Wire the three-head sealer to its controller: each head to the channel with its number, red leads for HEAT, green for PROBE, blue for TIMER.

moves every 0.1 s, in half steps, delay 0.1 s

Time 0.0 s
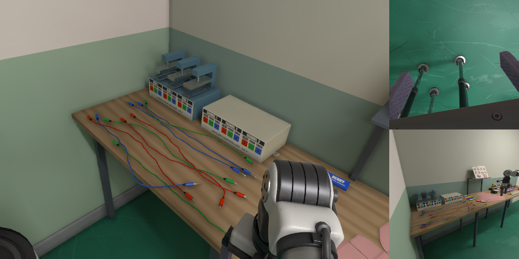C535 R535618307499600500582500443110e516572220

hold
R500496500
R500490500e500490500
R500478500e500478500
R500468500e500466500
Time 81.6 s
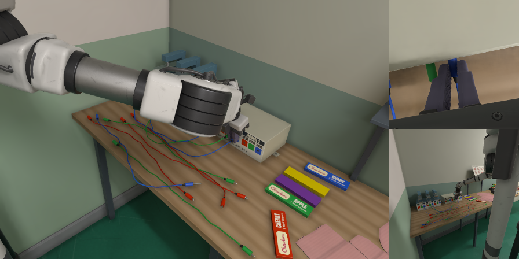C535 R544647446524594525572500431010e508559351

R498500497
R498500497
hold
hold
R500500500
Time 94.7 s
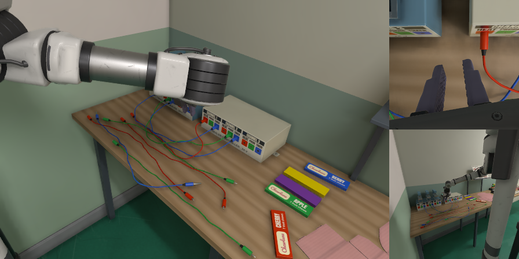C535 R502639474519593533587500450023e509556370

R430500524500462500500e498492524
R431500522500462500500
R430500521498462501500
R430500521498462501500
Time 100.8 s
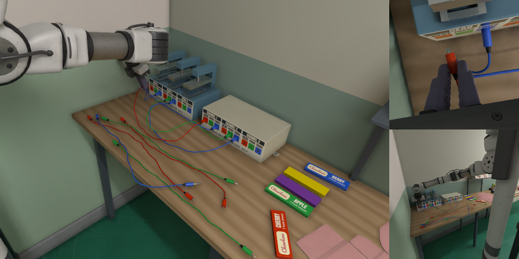C535 R455643525525594524573498432011e475563431

R502522519
R497512512
R492504506
hold
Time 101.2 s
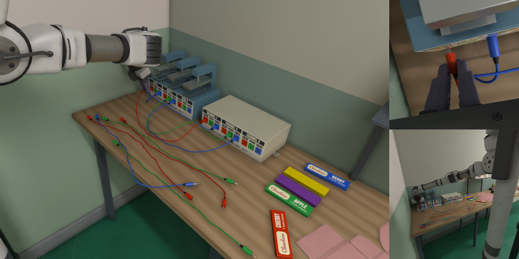C535 R456647528526594523570498429011e471566433

hold
R491500504504502502500
R488500504506502501500
R484500502506500498500
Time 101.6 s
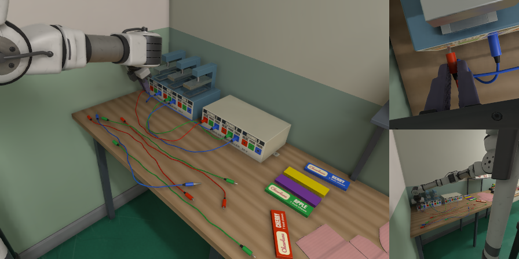C535 R456648528526594524570499428010e471566433

R480498503508498497500
R482498506506498498500
R489500511
R493500513
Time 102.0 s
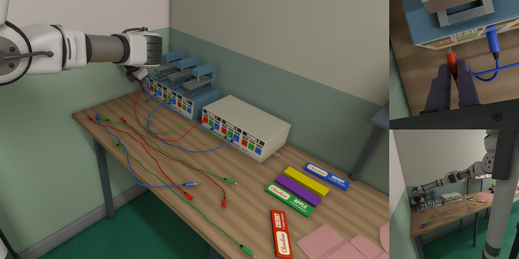C535 R456647527530592526568498427010e472566433

R494500515
R495498516
R496498518504498502500e495494504
R499498521507498500500e497494502
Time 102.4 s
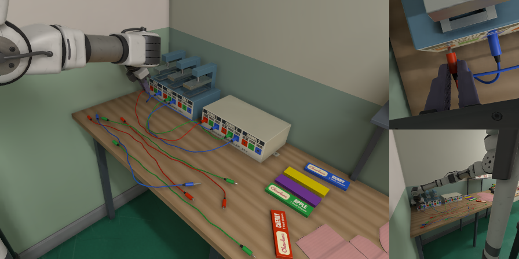C535 R456648528530592525568497427010e471566434

R504498525e499496498
R506498528510496500500
R509498531
R512498531
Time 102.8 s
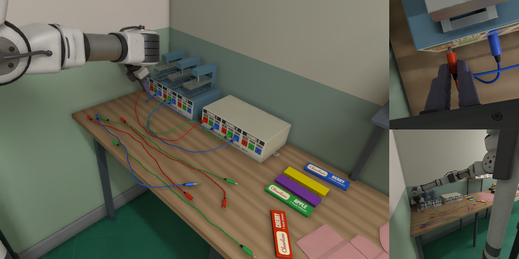C535 R456648528530592524568497427010e470566434

R513498533510496497500
hold
R501504502500502500500
hold
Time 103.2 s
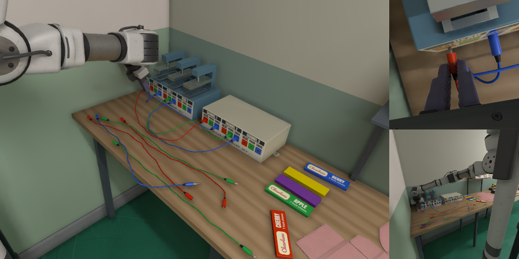C535 R456648528530592523568496427010e469566435

hold
hold
hold
hold
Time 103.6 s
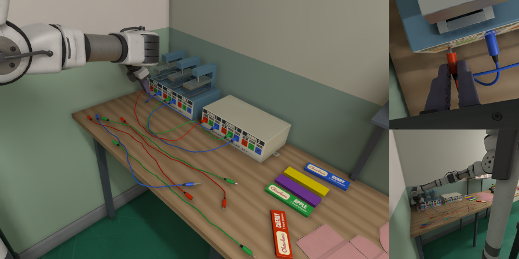C535 R457648528531593522567496426010e470566435

R501500512
R505500516504500499500
R509500518506500498500
R511500521508498497500
R513500523
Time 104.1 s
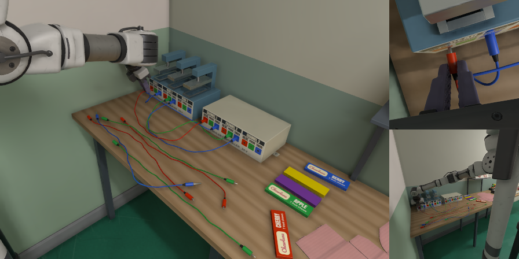C535 R457648528531593521566495425010e469566435

hold
hold
R517498525509498496500
R521498527511498494500
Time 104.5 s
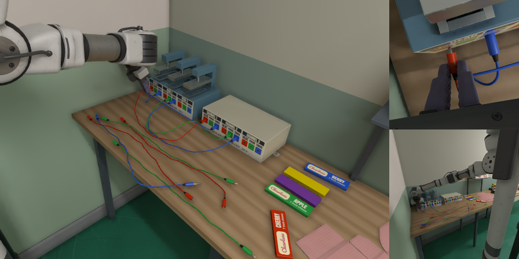C535 R457648528531593521566495425010e469566435

hold
R522498529
hold
hold
R525496529
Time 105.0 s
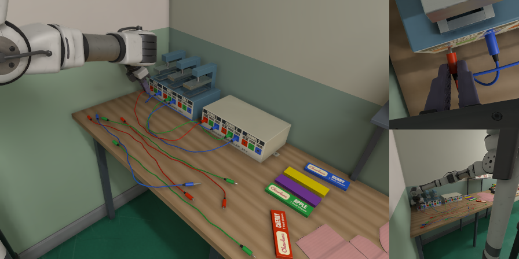C535 R457648528532592521565494425010e468567435

R528496529512498496500
hold
hold
R532496531512498493500
R534496532
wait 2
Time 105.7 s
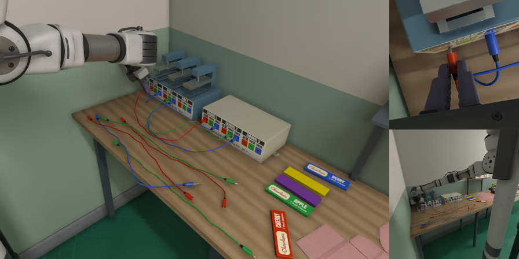C535 R457648528532592521566495425010e469567435

R534496532514500492500
R536496530
hold
hold
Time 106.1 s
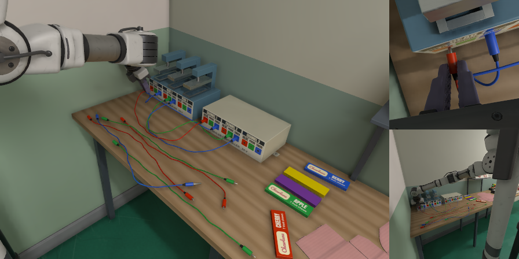C535 R457648528532592522565495424010e469567435

R537494532
R537494532513502490500
hold
R539494531
hold
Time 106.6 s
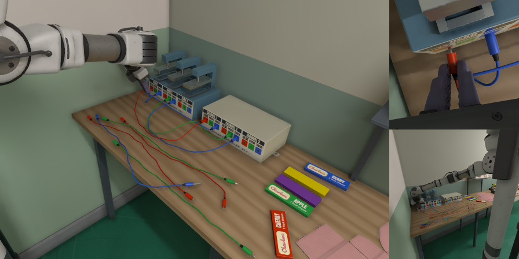C535 R457648528532592522565495424010e469567435

hold
R527496525509498496500e505492496
R515496516506496498500e506490498
R504498509504496499500
R495500504503496500500
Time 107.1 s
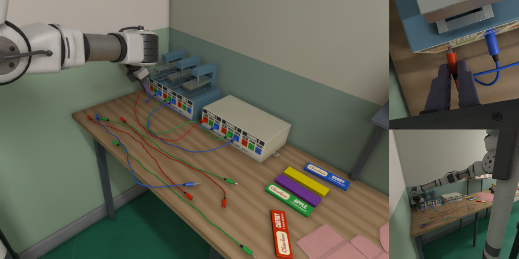C535 R457648528531592522566496425010e470566435

R494500502
R494500502501498502500
hold
hold
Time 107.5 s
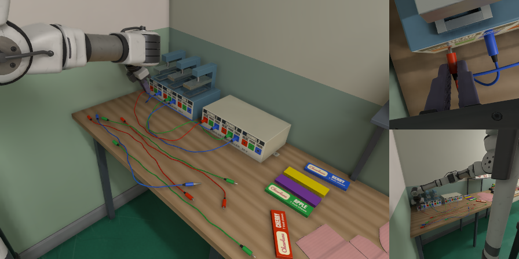C535 R457648527531592523566496425010e470566434

hold
R495500506
R499500511
R501502512503498500500
R503500513
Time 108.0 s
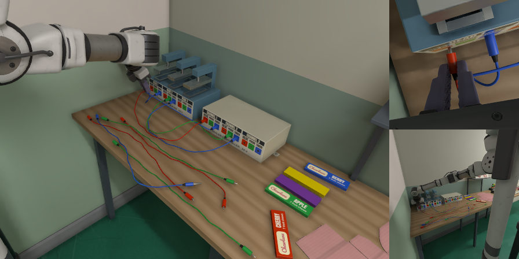C535 R457648528531593522566496425010e470566435

R505500516504498499500
R507500520506498498500
R513500523
R514500525508496497500
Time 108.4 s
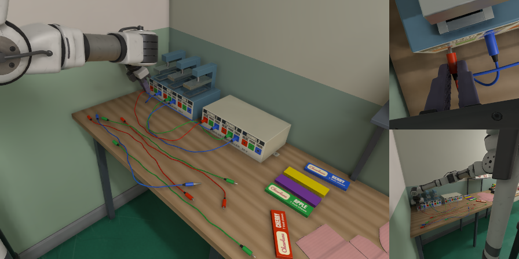C535 R457648528531593521566495425010e469566435

R515500526
hold
hold
R517500525
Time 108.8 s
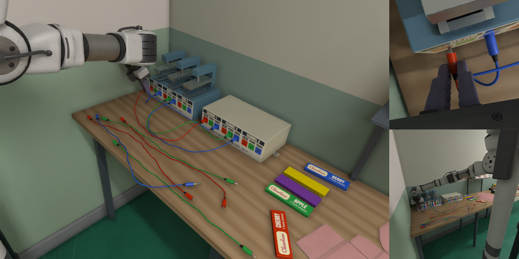C535 R457648528532593521566494425010e468566435

R518498524
R519498525510498497500
hold
hold
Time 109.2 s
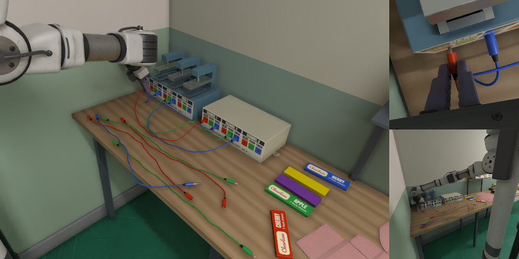C535 R457648528531593521566495425010e469566435

R522498526
R525498526
R525498526511498494500
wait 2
R528498529
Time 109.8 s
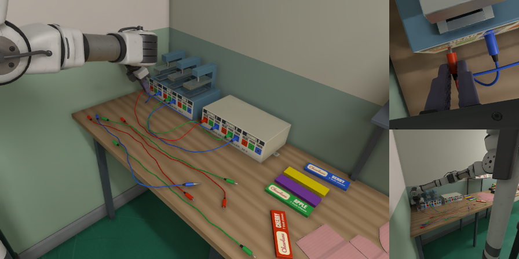C535 R457648528532592521566495425010e469566435

R530496530511500494500
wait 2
R534496532512498493500
R534496532514500492500
R536496533
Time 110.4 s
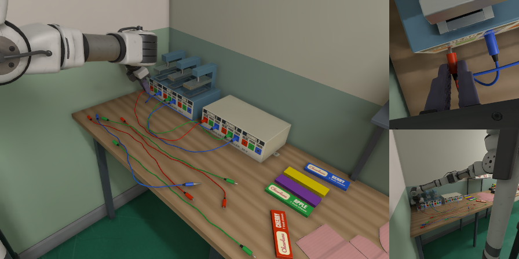C535 R457648528532593521565495424010e469567435

hold
hold
R537496532
R539496531
hold
